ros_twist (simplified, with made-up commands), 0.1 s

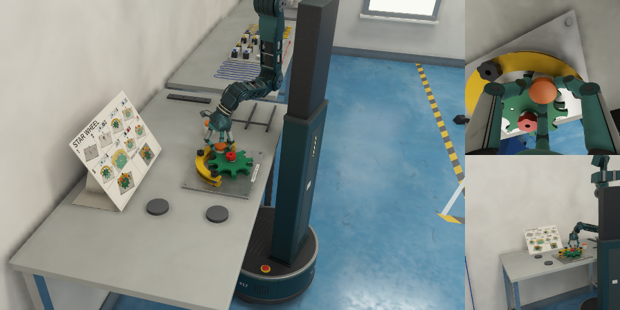R 140 264 73, 0 0 -100, -61 -79 0, 42, tips 0 -28 152, 26 15 152, -26 15 152. Base. Camera -635 1573 1053, 40 -73 -56, -87 -49 2

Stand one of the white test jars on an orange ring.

twist: {linear: {x: -0.001, y: -0.002, z: -0.010}, angular: {x: 0.00, y: 0.00, z: 0.00}}
gripper: {position: 0.023}
thumb: {thumb_x: 0.000, thumb_y: 0.000, thumb_z: 0.000}
index: {index_x: 0.010, index_y: 0.000, index_z: 0.000}
middle: {middle_x: 0.000, middle_y: 0.000, middle_z: 0.000}
cmd_vel: {linear: {x: 0.000, y: 0.000}, angular: {z: 0.00}}
